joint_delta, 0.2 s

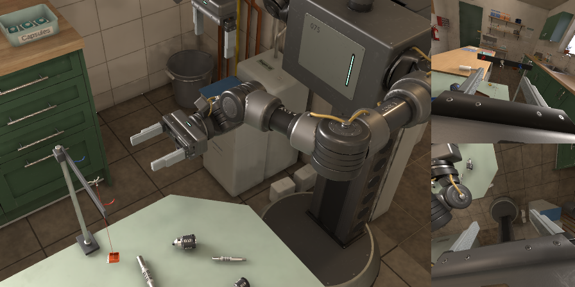R joints 152 6 -117 89 -76 61 165, 448 -90 458, 0 0 -100, 0 -100 0, 110. L joints 99 13 -95 98 -50 -79 145, 717 43 353, 100 -2 -1, -2 -100 0, 80. Torso joints 749. Camera 1023 721 1098, -41 -58 -70, -81 58 0

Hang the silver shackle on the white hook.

done
